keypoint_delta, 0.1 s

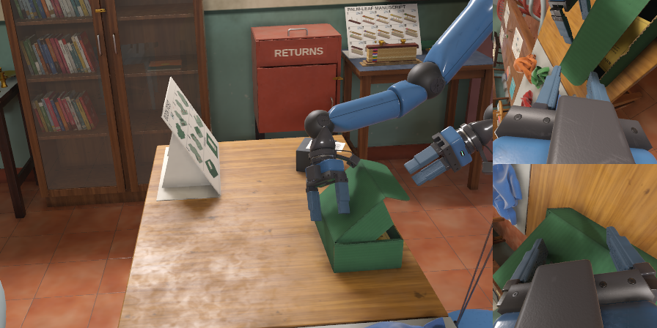R 174 681 1224, 5 79 -61, -55 53 65, 94. L 366 571 1199, -83 55 -6, 49 78 38, 42. Base. Camera 788, -2 41 91, 100 4 0

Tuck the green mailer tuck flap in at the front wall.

R500500500500501500500501500 L458478513524518512506520542 B500500500
